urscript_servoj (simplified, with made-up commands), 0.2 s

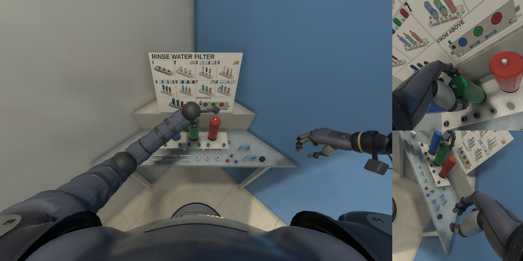R joints 35 115 -63 124 127 -27 -50, 342 -417 283, 0 0 -100, 79 61 0, 25, tips 15 27 125, 23 66 126, 7 67 126, -10 41 66, -21 39 60. L joints 39 9 -52 93 5 -89 57, 568 12 181, 0 -1 -100, -99 -11 0, 61, tips 15 -8 124, 24 -85 125, 6 -85 126, -10 -40 66, -22 -39 59. Torso joints 886. Base. Head 0 55. Camera 122 0 736, 57 0 -82, 0 -100 0
right: servoj([0.6107, 2.0034, -1.1082, 2.1576, 2.2159, -0.4760, -0.8748])
right: rq_move(190)
right: set_thumb([0.015, 0.027, 0.125])
right: set_index([0.023, 0.066, 0.126])
right: set_middle([0.007, 0.067, 0.126])
right: set_ring([-0.010, 0.041, 0.066])
right: set_little([-0.021, 0.039, 0.060])
left: servoj([0.6819, 0.1514, -0.9068, 1.6155, 0.0902, -1.5608, 0.9977])
left: rq_move(92)
left: set_thumb([0.015, -0.008, 0.124])
left: set_index([0.024, -0.085, 0.125])
left: set_middle([0.006, -0.085, 0.126])
left: set_ring([-0.010, -0.040, 0.066])
left: set_little([-0.022, -0.039, 0.059])
set_torso([0.886])
set_base([0.000, 0.000, 0.0000])
set_head([-0.0005, 0.9599])

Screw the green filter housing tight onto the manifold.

right: servoj([0.6092, 2.0032, -1.1065, 2.1587, 2.2141, -0.4748, -0.8722])
right: set_index([0.023, 0.067, 0.126])
left: servoj([0.6944, 0.0244, -0.8979, 1.4982, -0.0771, -1.7667, 1.2720])
left: rq_move(111)
left: set_thumb([0.015, -0.011, 0.124])
left: set_index([0.024, -0.080, 0.125])
left: set_middle([0.006, -0.080, 0.126])
left: set_little([-0.021, -0.039, 0.059])
set_base([0.000, 0.000, -0.0003])
